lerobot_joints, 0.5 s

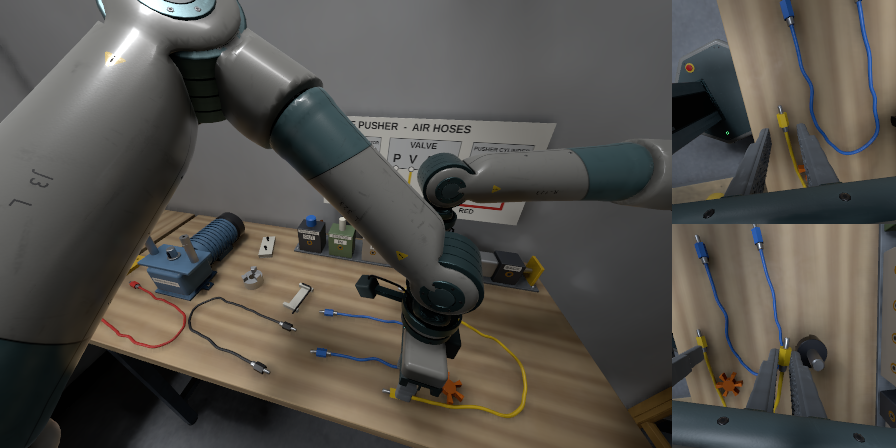R joints 112 40 -101 125 -74 83 -159, 476 -163 967, 0 0 -100, 88 -48 0, 15. L joints 129 -9 -110 122 -65 51 8, 322 -116 923, 0 0 -100, 96 -28 0, 36. Torso joints 616. Base. Camera 144 -1 1361, 83 1 -55, 2 -100 0
{"right_j1.pos": 112.0, "right_j2.pos": 40.0, "right_j3.pos": -100.7, "right_j4.pos": 124.9, "right_j5.pos": -74.5, "right_j6.pos": 83.4, "right_j7.pos": -159.1, "right_grip.pos": 12, "left_j1.pos": 128.5, "left_j2.pos": -8.8, "left_j3.pos": -109.9, "left_j4.pos": 121.9, "left_j5.pos": -64.7, "left_j6.pos": 51.2, "left_j7.pos": 8.3, "left_grip.pos": 28, "t1.pos": 616.2, "forward.pos": 0.0, "left.pos": 0.0, "turn_left.pos": 0.0}

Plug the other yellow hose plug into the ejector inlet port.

{"right_j1.pos": 111.9, "right_j2.pos": 39.9, "right_j3.pos": -100.7, "right_j4.pos": 124.9, "right_j5.pos": -74.5, "right_j6.pos": 83.4, "right_j7.pos": -159.1, "right_grip.pos": 0, "left_j1.pos": 127.5, "left_j2.pos": -12.2, "left_j3.pos": -115.0, "left_j4.pos": 122.6, "left_j5.pos": -68.9, "left_j6.pos": 45.4, "left_j7.pos": 15.4, "left_grip.pos": 21, "t1.pos": 616.2, "forward.pos": -0.2, "left.pos": 0.1, "turn_left.pos": 0.0}
